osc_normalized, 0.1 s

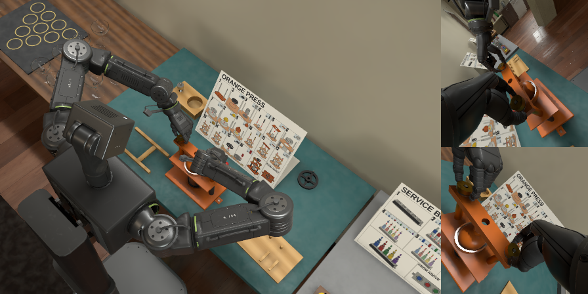R 448 -72 237, 0 0 -100, 96 27 0, 10, tips 5 23 103, 14 55 105, 6 37 55, -8 34 49, -18 33 44. L 448 87 238, 0 0 -100, 1 100 0, 22, tips 13 -15 104, 12 -64 105, 5 -37 62, -9 -34 55, -18 -33 50. Base. Camera -142 -567 1622, 41 32 -85, 68 -73 5

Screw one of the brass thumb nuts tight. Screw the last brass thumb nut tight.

[0.000, 0.000, 0.000, 0.000, 0.000, 0.000, 1.00, 0.013, 0.001, -0.005, 0.000, 0.000, 0.000, 0.000, 0.000, -0.010, 0.003, 0.005, -0.010, -0.003, 0.007, -0.004, 0.000, 0.000, 0.000, 0.000, 0.000, 0.000, 0.44, 0.000, 0.000, 0.000, 0.000, 0.000, 0.000, 0.000, 0.000, 0.000, 0.000, 0.000, 0.000, 0.000, 0.000, 0.000, 0.000, 0.000, 0.000]
